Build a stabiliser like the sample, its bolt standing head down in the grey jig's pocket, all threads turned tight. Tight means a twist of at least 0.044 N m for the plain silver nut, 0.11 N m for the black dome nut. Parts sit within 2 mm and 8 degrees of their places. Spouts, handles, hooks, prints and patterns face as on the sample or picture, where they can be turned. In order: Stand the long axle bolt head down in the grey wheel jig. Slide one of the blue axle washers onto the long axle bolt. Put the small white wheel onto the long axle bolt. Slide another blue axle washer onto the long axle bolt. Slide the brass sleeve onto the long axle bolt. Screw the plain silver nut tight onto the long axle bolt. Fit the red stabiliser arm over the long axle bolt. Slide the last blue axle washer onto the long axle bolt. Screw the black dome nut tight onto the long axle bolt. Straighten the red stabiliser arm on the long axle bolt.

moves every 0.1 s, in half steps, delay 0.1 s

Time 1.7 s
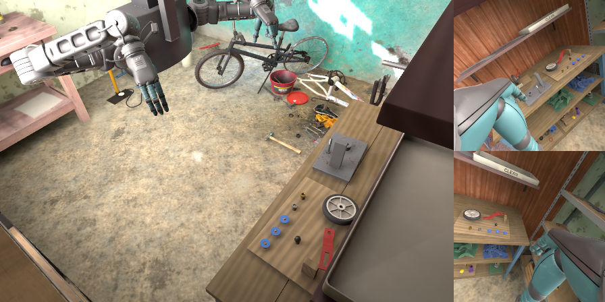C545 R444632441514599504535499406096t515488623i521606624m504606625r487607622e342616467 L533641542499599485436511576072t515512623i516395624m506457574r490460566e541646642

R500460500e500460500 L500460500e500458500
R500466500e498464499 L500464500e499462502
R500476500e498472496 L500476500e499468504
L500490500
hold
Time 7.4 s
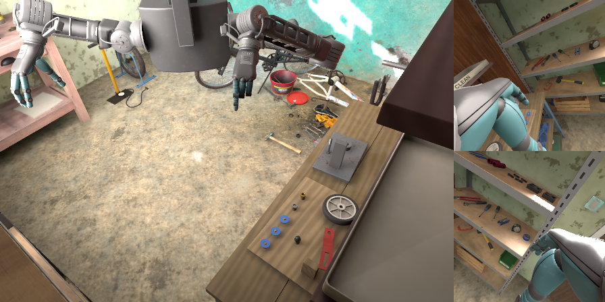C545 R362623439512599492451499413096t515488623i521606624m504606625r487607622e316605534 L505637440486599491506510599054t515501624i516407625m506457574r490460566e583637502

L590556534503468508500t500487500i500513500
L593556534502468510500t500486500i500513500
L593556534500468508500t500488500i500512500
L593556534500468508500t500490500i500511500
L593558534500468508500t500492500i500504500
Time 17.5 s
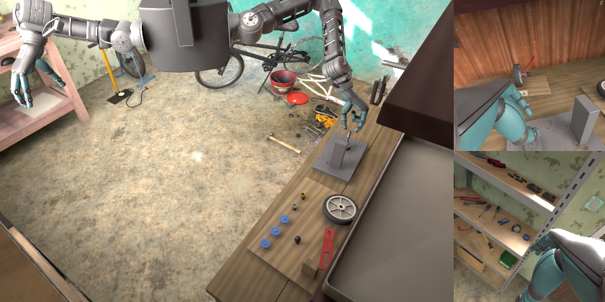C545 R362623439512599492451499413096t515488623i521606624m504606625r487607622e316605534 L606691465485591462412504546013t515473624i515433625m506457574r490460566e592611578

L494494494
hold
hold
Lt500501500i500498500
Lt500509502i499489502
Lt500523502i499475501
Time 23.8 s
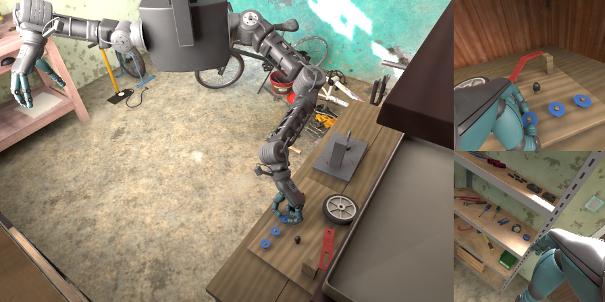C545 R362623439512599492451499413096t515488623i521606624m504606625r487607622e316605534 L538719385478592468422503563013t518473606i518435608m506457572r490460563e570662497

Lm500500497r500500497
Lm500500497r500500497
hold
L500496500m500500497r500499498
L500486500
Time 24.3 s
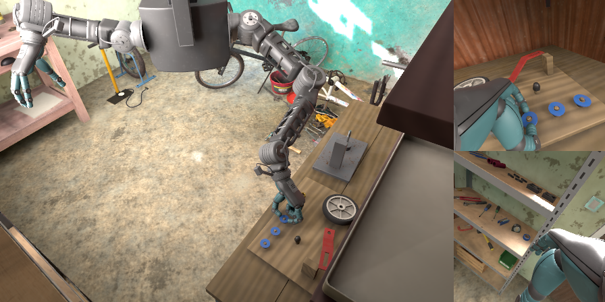C545 R362623439512599492451499413096t515488623i521606624m504606625r487607622e316605534 L538719385478592468422503563012t518473607i518435608m506456568r490460559e570662497

L500470500
L500454500
L512444514500498500500
L533440538
L554442560t499499499i500504499m500499500r500499500e560464553
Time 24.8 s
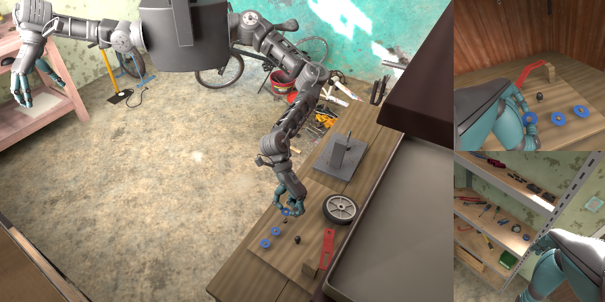C545 R362623439512599492451499413096t515488623i521606624m504606625r487607622e316605534 L539708387478592467422503562012t518473607i518435608m506456565r490459558e572659498

L562448571501498501500m500499501r500499501e566460567
L565454577m500500502e562460574
L564456578500498500500i501505498r500500501e557458580
L567456578500498500500
L567456578t500498499m500500499
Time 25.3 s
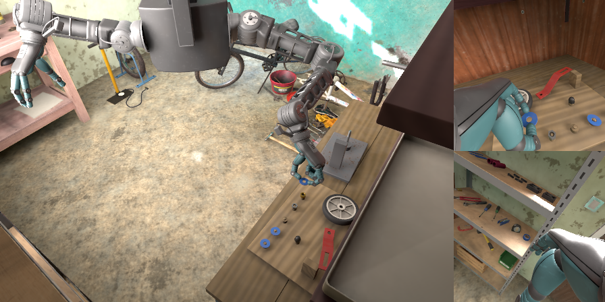C545 R362623439512599492451499413096t515488623i521606624m504606625r487607622e316605534 L556695407479592467421504561012t518473607i518435609m506456567r490458559e589649516

L567456578503498500500r500500499
L565454577t499499499i500504498
L565460577500496500500
L568466579m500500501r500500501
L571476582i501504498
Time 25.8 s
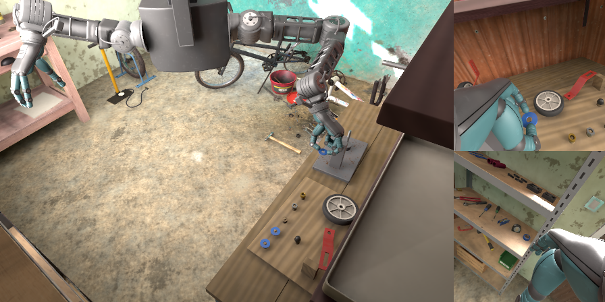C545 R362623439512599492451499413096t515488623i521606624m504606625r487607622e316606534 L573683428480592466419504559013t517473607i517435608m506456566r490458559e598635540

L572488583501498501500
L571498585m500500501
L571500585500498500500e479446591
L572506583500498500500
L569518581500496500500
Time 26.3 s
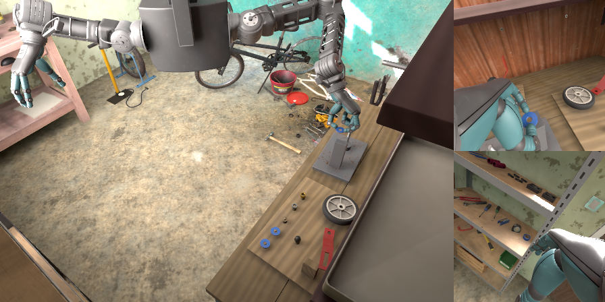C545 R362623439512599492451499413096t515488623i521606624m504606625r487607622e316606534 L592681450480592466418503557013t517473607i518435608m506456568r490458560e596617566

L561538572
L549562558
L536566540501498501500
L523552525
L510530513500498500500t500498499
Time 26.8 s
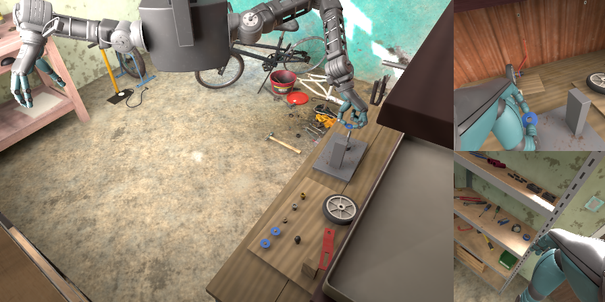C545 R362623439512599492451499413096t515488623i521606624m504606625r487607622e316605534 L606693466480592466417503556013t517473607i518435608m506456568r490458560e591610578

Lt500499499
hold
Lr500501501
hold
L501502499
L507506496
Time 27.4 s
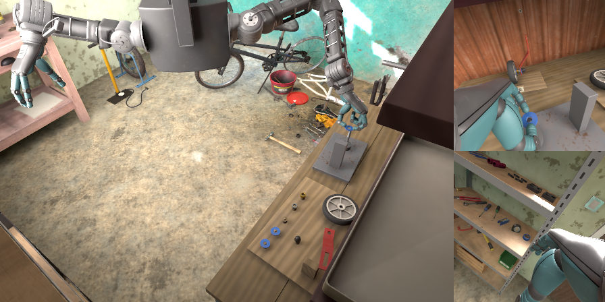C545 R362623439512599492451499413096t515488623i521606624m504606625r487607622e316605534 L606696467481592466417503555013t518473607i518435608m506456568r490459560e592611578

L508510494
L506510497
L504508499
L503508500
L500508500
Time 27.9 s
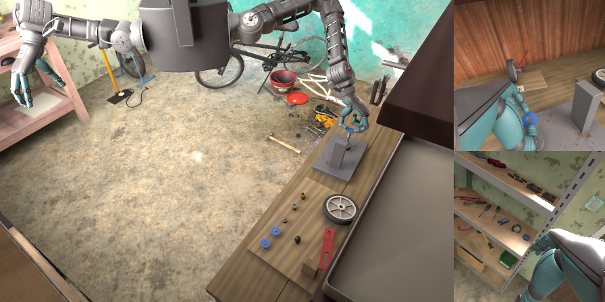C545 R362623439512599492451499413096t515488623i521606624m504606625r487607622e316605534 L608698466480592466417503555013t518473607i518435608m506456568r490459561e592612576

hold
hold
hold
L501514499
L501532499
L499548499
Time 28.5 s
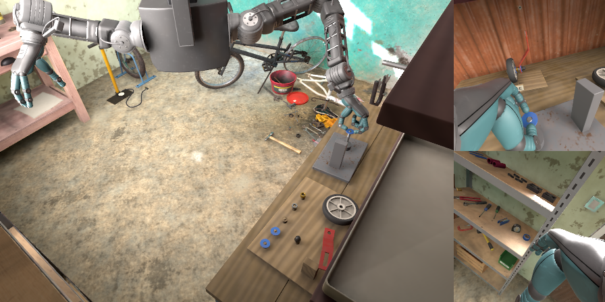C545 R362623439512599492451499413096t515488623i521606624m504606625r487607622e316605534 L608700466481592466417503555013t518473607i518435608m506456568r490459561e593613576

L499552499
L500548500
L500538500
L500526500
L500518500
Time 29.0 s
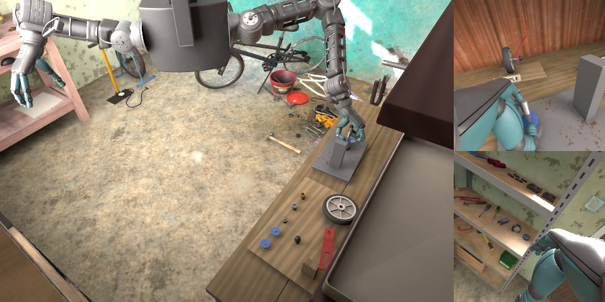C545 R362623439512599492451499413096t515488623i521606624m504606625r487607622e316605534 L608712466480592466417503555013t518473607i518435608m506456568r490459561e595619572

L500510500
hold
hold
Li500503499
Lt500499500i500501500
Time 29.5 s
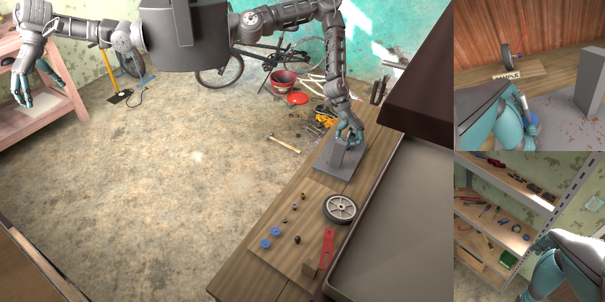C545 R362623439512599492451499413096t515488623i521606624m504606625r487607622e316605534 L608715466480592466417503555013t518473607i518435608m506456568r490459561e595620571

Lt500501500i500499500
Lt500504501i500497500
Lt499506500i499494500
Lt499507501i499491500m500500503r500500502
Lt499504499i499493499m500500505r500501504
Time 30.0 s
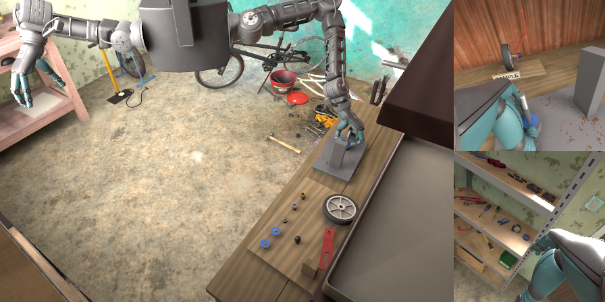C545 R362623439512599492451499413096t515488623i521606624m504606625r487607622e316605534 L608715466480592466417503555018t517477607i517432608m506456568r490459561e595620571

Lm500500505r500501504
Lr500500503
Lm500500502
L500498500r500500501
L500488500
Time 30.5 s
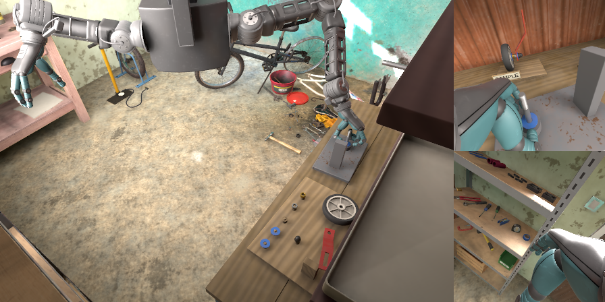C545 R362623439512599492451499413096t515488623i521606624m504606625r487607622e316605534 L608715466480592466417503555025t516481606i516425607m506456574r490460565e595620571

L500474500
L501456501
L500442500
L500434500
L499434499
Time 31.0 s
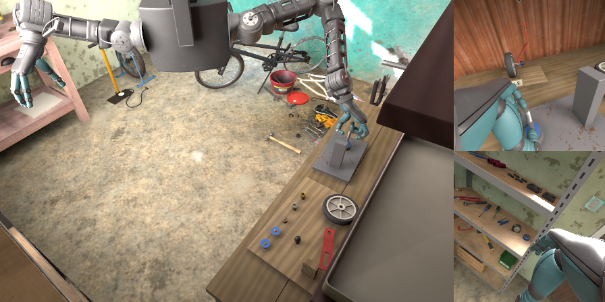C545 R362623439512599492451499413096t515488623i521606624m504606625r487607622e316605534 L608704466481592466417503555025t516481606i516425607m506456574r490460566e594616574

L497436492
L494442483
L491456478
L493472479
L496488487
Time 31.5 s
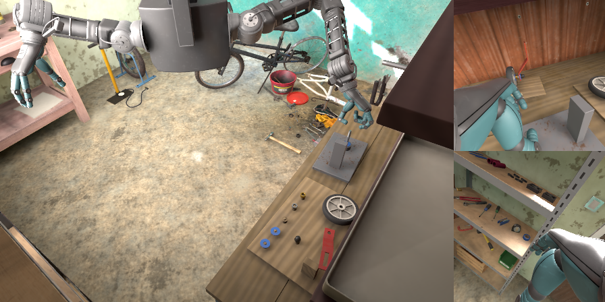C545 R362623439512599492451499413096t515488623i521606624m504606625r487607622e316605534 L607689463481592466417503555025t516481606i516425607m506456574r490460566e592610576

hold
L500500500
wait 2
Lt500504505i499493504m500499505r500500501
Lt501517513i500475507m499490522r499500513
Lt500534512i502457503m497456539r497475542
Lt499546499i504458496m498423530r496438547
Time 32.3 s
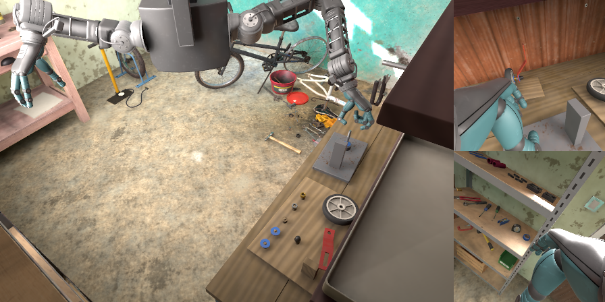C545 R362623439512599492451499413096t515488623i521606624m504606625r487607622e316605534 L606689462481592466417503555036t517486612i515416612m505455582r490461569e592610575

Lt497539488i504473493m500425509r497412521
Li503486494m499453493r500432497
Lt499508492
Li501497499r501491494
L499498499t501496503i501504504m500504504r500504504
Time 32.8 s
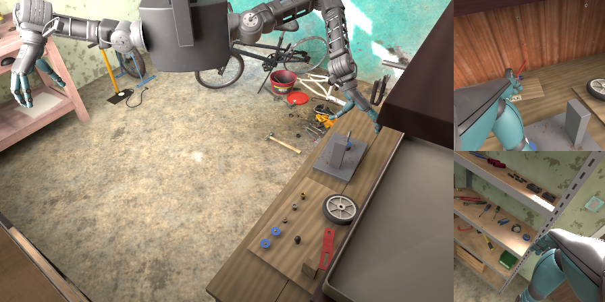C545 R362623439512599492451499413096t515488623i521606624m504606625r487607622e316605534 L606689462481592466417503555096t514536607i520371607m504370609r487372606e592610575

L498488493501502499500t500495505r500504504
L494476483504502499500t500496504i500505505m500505505r500504504
L486466459508502497500t500497503i500504503m500504503r500502502e514522471
L475462434511504494500t500500499i500501500m500501500e523540447
L467472413513504493500t500495503i500504502m500503501r500501501
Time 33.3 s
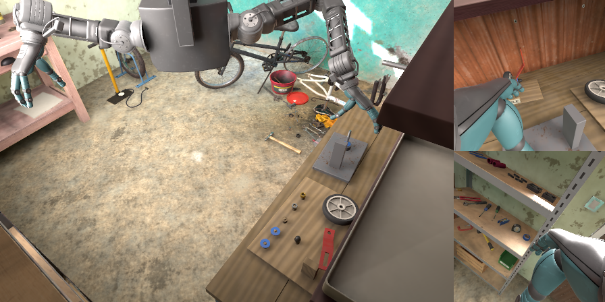C545 R362623439512599492451499413096t515488623i521606624m504606625r487607622e316605534 L605684458482593469417502556096t515531612i521376612m504375614r487375610e593612573

L464490405513504493500t500499500i500500501m500501500
L463500397514504494500t500496502i500503502m500502501
L463502397513504493500t500492504i500506503m500503502
L461508399511504494500t500501500i500501500m500499500
L463518400513504493500t500499501i500501501m500499500
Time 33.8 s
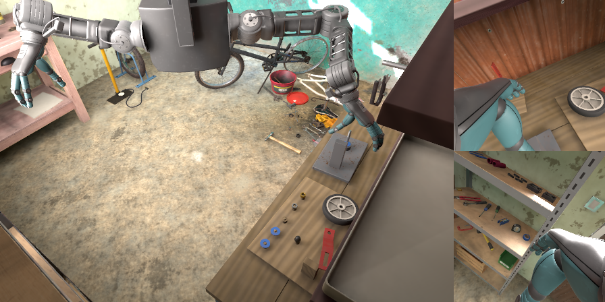C545 R362623439512599492451499413096t515488623i521606624m504606625r487607622e316605534 L596681433486597482420500559096t515527614i521380614m504378615r487376611e599630546

L463532403513504493500t500505497i500496498m500498499
L461540405513504493500t500503498
L464548407513504493500
L466548409511504491500e441530396
L467548413511504491500
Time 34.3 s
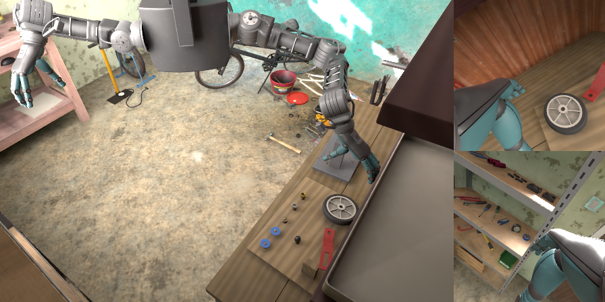C545 R362623439512599492451499413096t515488623i521606624m504606625r487607622e316605534 L587690407491599494422497562096t515529613i521378613m504377614r487376611e589647515

L470544421510504493500
L479536444507504496500
L489524468503502497500
L498514487
hold
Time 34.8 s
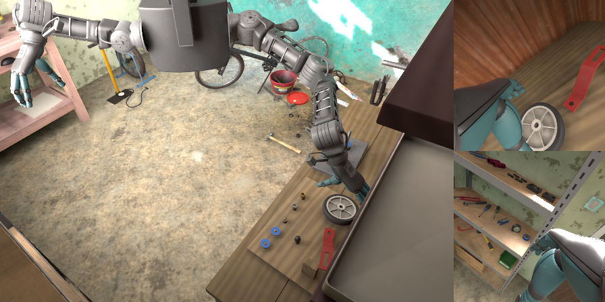C545 R362623439512599492451499413096t515488623i521606624m504606625r487607622e316605534 L581700390496600503423495564096t515529613i521378613m504377614r487376611e574651496

hold
hold
hold
hold
L501512501
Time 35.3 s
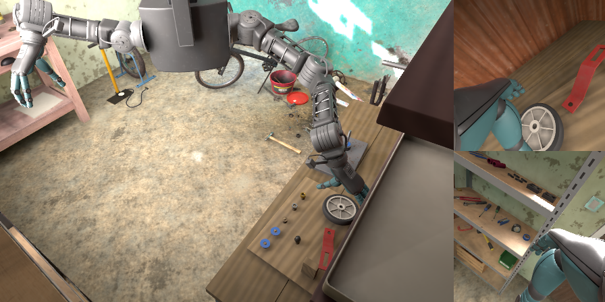C545 R362623439512599492451499413096t515488623i521606624m504606625r487607622e316605534 L581701390496600503423495564096t515529613i521378613m504377614r487376611e574651495

L503524503
L501534504
L501536501
L500534500
L500530500
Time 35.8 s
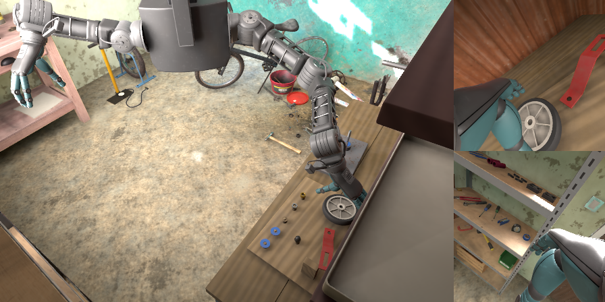C545 R362623439512599492451499413096t515488623i521606624m504606625r487607622e316605534 L581708390496600503423495564096t515529613i521378613m504377614r487376611e573654496

L500526500
L500522500
hold
L500504500
hold
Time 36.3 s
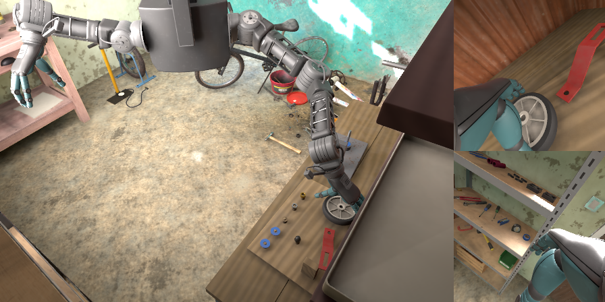C545 R362623439512599492451499413096t515488623i521606624m504606625r487607622e316605534 L581713390496600503423495564096t515529613i521378613m504377614r487376611e572656496

hold
Lt500497502i500504503m500505504r500506504
hold
Lt500497502i500504503m500505504r500506504
Lt500498501i500504503m500505503r500505503
Lt500498501i500504503m500505503r500505503
Lt500497502i500504503m500505503r500504503
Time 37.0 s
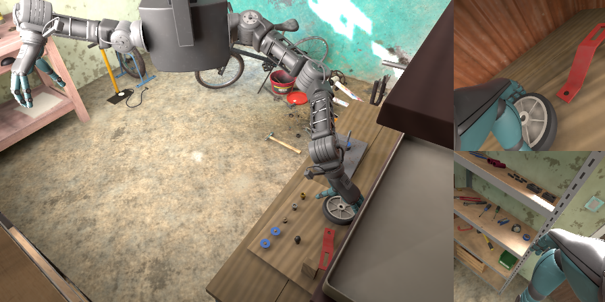C545 R362623439512599492451499413096t515488623i521606624m504606625r487607622e316605534 L581713390496600503423495564096t515526615i521382617m504383619r488383615e572656496

Lt500496502i500505503m500504503r500504503
Lt500496503i500505503m500504503r500504503
Lt500496503i500505503m500505503r500505503
Lt500497502i500505503m500506502r500506502
Lt500497502i500500499m500501500r500506501
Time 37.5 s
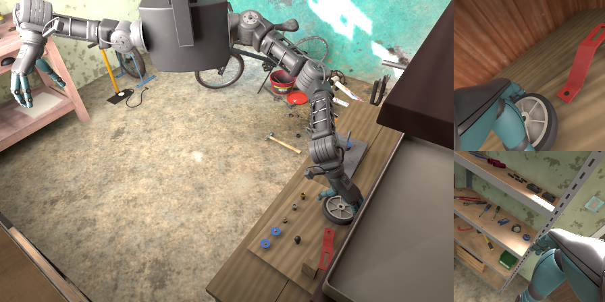C545 R362623439512599492451499413096t515488623i521606624m504606625r487607622e316605534 L581713390496600502423496564096t515520619i521389621m504389623r488390620e572656496

Lt500494503i500499499r500505501
Li500499499r500501501
Lt500494503
Lt500495502
Lt500496502r501500500
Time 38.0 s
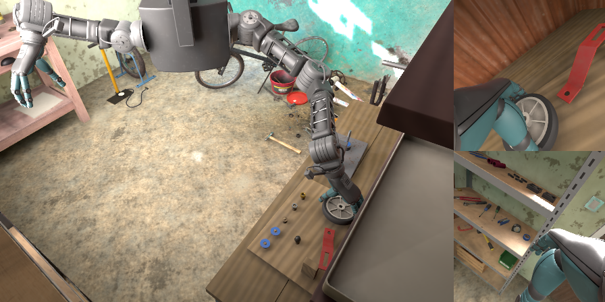C545 R362623439512599492451499413096t515488623i521606624m504606625r487607622e316605534 L581713390496600503423496564096t515514622i521389621m504389623r487393621e572656496

Li500502501m500502500r500501500
Lt500490502i500506502m500505501r500502501
Lt500484503i500510503m500507501r500504501
Lt500484503m500507501
Lr501505501
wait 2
L499492501
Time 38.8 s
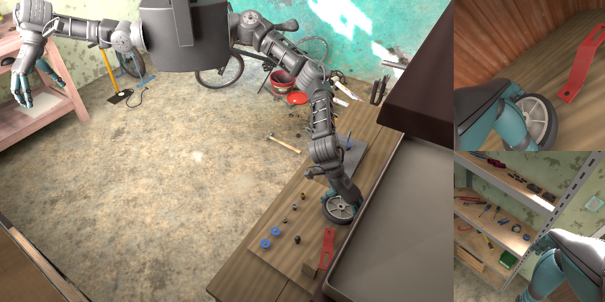C545 R362623439512599492451499413096t515488623i521606624m504606625r487607622e316605534 L581713390496600503423496564096t515510623i521391622m504390623r487393621e572656496

L499480501
L499470499
L499466499
L500466500
L503462506501500499500
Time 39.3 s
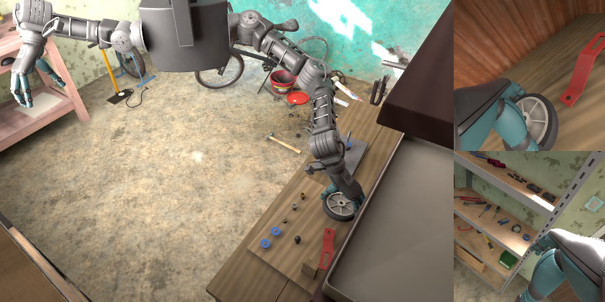C545 R362623439512599492451499413096t515488623i521606624m504606625r487607622e316605534 L581707390496600503423495564096t516510623i521391622m504390623r487393621e573654496

L509456525e527480521
L518450548500498500500e546476544
L525442569500496500500t498485503m501507501
L526438577
L524436582501498501500
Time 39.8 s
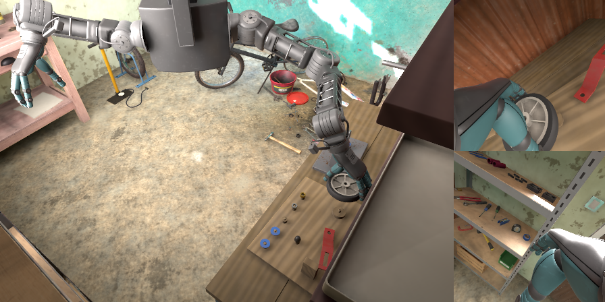C545 R362623439512599492451499413096t515488623i521606624m504606625r487607622e316605534 L584694402497600502422496563096t515511623i522391622m504390623r487394621e582649504

L527438584501496501500
L529446589
L532460594500496500500
L532478600
L532492603501496501500
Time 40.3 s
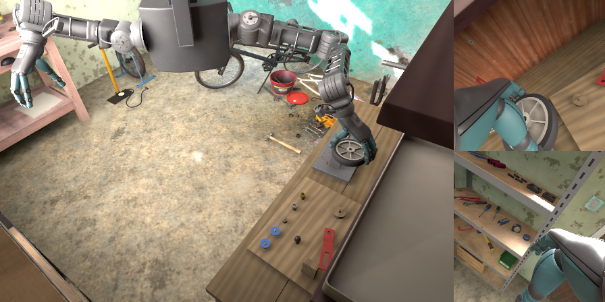C545 R362623439512599492451499413096t515488623i521606624m504606625r487607622e316606534 L592681425497600502420496561096t515511623i522391622m504391623r487394621e594641525

L532498603
L533498601501496501500i498506502
L533500601
L532504600500496500500e491436596
L527522587e486450581
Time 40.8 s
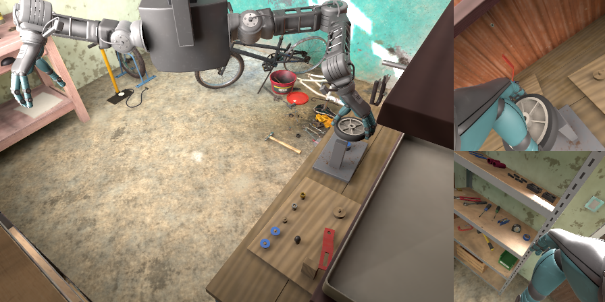C545 R362623439512599492451499413096t515488623i521606624m504606625r487607622e316606534 L600681453496600502419496558096t515511623i521391622m504391623r487394621e598625553

L521542567501498501500
L514544541503498500500
L506536520
L503518506500498500500
hold
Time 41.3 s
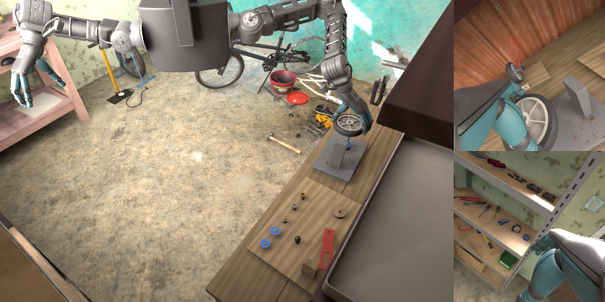C545 R362623439512599492451499413096t515488623i521606624m504606625r487607622e316605534 L604690466496600503418495557096t515511623i521391622m504391623r487394622e596616566

hold
hold
L504504499
L508508497
L510508498
L510508498
